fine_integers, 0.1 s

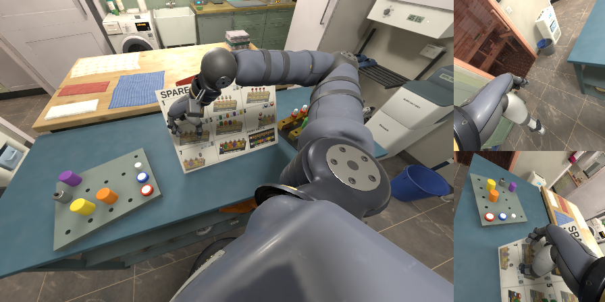R 418 -202 189, -1 0 -100, 87 50 -1, 50, tips 15 14 124, 24 79 126, 7 79 126, -10 40 66, -22 39 59. L 297 558 239, 0 0 -100, -88 -48 0, 96, tips 15 12 123, 21 -106 124, 4 -106 125, -12 -107 122, -28 -104 102. Base. Head -45 52. Camera 103 -53 526, 43 -43 -79, -71 -70 0
41761,-20240,18921,-15713,-27155,108,4995,1481,1441,12422,2417,7931,12564,658,7941,12568,-987,4006,6575,-2169,3932,5932,29704,55754,23930,-27026,15936,14,9600,1510,1203,12307,2108,-10569,12422,402,-10622,12529,-1250,-10690,12154,-2810,-10438,10221,0,0,0,-7908,9157

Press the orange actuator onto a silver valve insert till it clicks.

43292,-15068,17712,-16546,-26680,-24,4988,1474,1472,12419,2439,7902,12566,662,7938,12569,-993,4002,6550,-2152,3933,5937,29707,55789,23888,-27035,15945,3,9600,1510,1203,12307,2108,-10568,12422,402,-10621,12529,-1250,-10690,12154,-2810,-10438,10221,-1,1,-1,-7906,9157
